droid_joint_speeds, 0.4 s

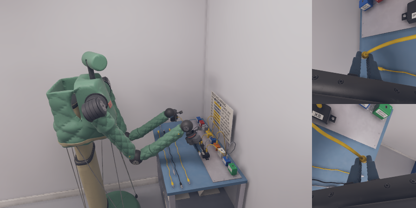R joints 21 -9 11 113 -22 -106 -58, 762 -329 198, 37 -23 -90, 53 -75 41, 13. L joints 11 -6 -14 114 -52 -97 -29, 720 214 182, 43 65 -62, -18 -61 -77, 14. Torso joints 906. Base. Camera 362 -1459 1135, 9 90 -42, 99 -13 -7

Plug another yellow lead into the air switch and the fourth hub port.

[0.29, -0.10, 0.27, -0.22, 0.31, 0.01, 0.65, 1.00, 0.25, -0.01, 0.19, -0.06, 0.82, -0.17, 0.56, 1.00, 0.000, 0.000, 0.000, 0.000]
